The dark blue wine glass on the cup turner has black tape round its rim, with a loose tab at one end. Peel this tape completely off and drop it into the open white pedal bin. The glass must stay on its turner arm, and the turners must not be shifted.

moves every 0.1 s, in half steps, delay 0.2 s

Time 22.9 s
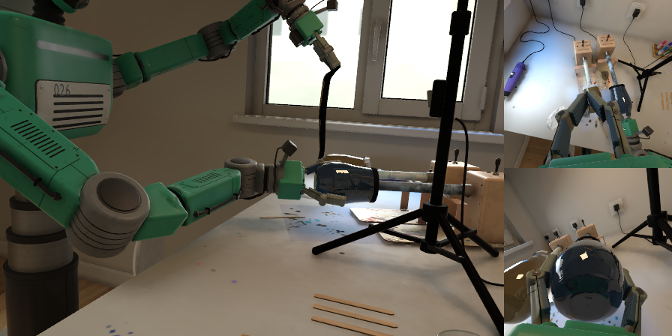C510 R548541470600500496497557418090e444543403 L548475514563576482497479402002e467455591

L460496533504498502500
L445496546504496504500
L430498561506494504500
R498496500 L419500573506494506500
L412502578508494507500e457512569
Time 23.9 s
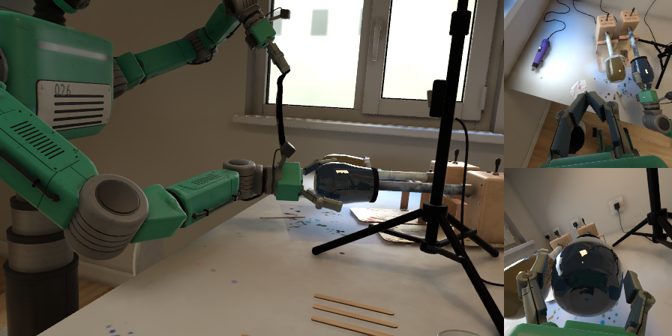C510 R546541470600500497498557418108e443544402 L515479545559581493506487401002e447458621

R440490496496500500500e481520481 L441564570507494509500
R436482492492500499503 L452576563505494508500
R439476486484500501503 L460588555505494508500
R445466478476502500504 L467596550505494508500
R456456473470502500500 L475600542506496506500
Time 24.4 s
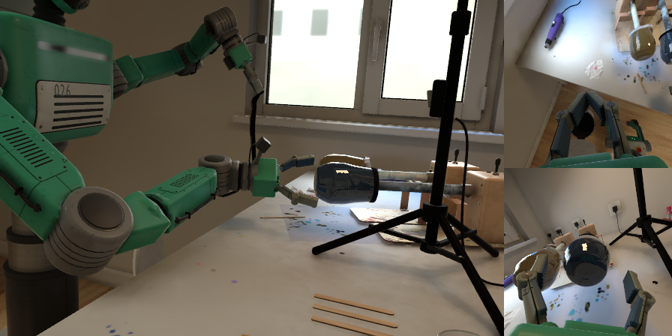C510 R531539469600500498498552415111e439548394 L501497563554584501512493401002e434470636

R462450469466500500500 L479604537506496506500
R466448470464500500500 L478606533504496506500
R468450468464500500503 L476606530504496506500
R472454472468500502500 L474606528
R477462478474502500500 L472606524502496504500
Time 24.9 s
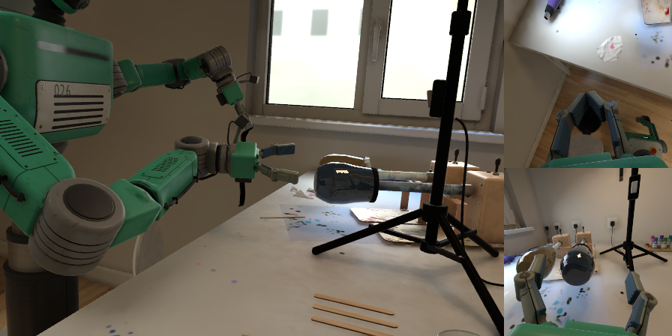C510 R521527462600500497498524403115e440540383 L495526574548587506516498401002e425482642

R485472485482502499500 L468606522502496504500
R489482489488500499500 L465606520502494504500
R494488494494500500500 L461604517500494504500
L457602515500494502500
L453600513500494502500
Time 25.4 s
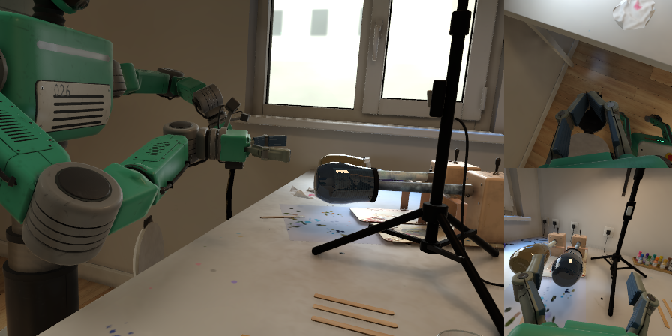C510 R517521458600500497497509400115e442535379 L487555580545589509520500402002e419490645

R498498498500500500500 L449600511500492502500
L449600509500492502500e504524496
L449602507500492502500
L449602507500494502500
L452600505498494502500
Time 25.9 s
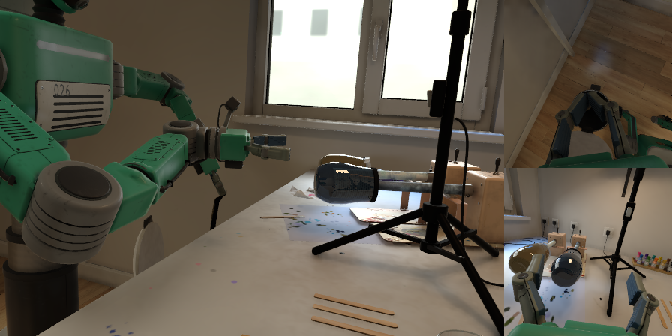C510 R517521458600500497497509400115e442535379 L475583583542590512527500404002e420496644

L454602503498494504500
L458604503500494506500
L462606503500494506500
L464606504498494506500
L466606502496494506500
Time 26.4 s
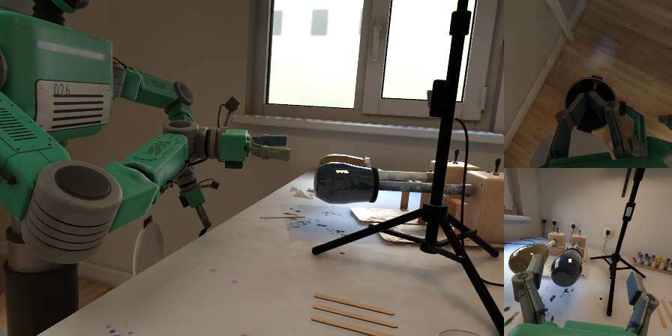C510 R517521458600500497497509400115e442535379 L464611584539591514532501405002e430505639

L468604502495494508500
L472592500497494508500
L478576500498496506500e514550473
L484552501500496504500
L490532501
